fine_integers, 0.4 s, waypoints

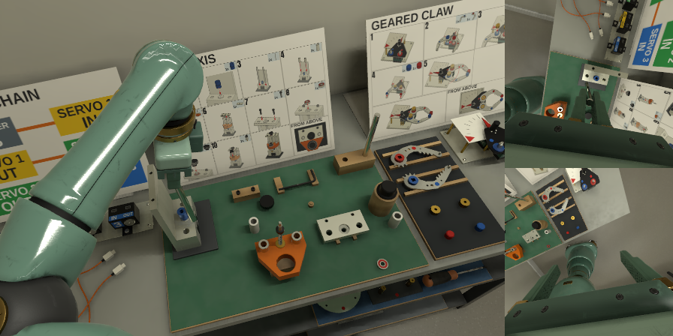R 423 -198 427, 0 0 -100, 0 -100 0, 110. L 462 464 264, -5 21 -98, 98 20 0, 11. Base. Camera 137 304 737, 58 5 -82, -2 -100 -7
42254,-19798,42664,-31415,-11,46,11000,46155,46397,26445,-18703,-22983,-2039,1127,0,0,0

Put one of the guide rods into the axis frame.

42275,-19828,42636,-31416,-6,14,11000,45963,46801,24845,-18688,-22971,-2051,20,5,-44,-5
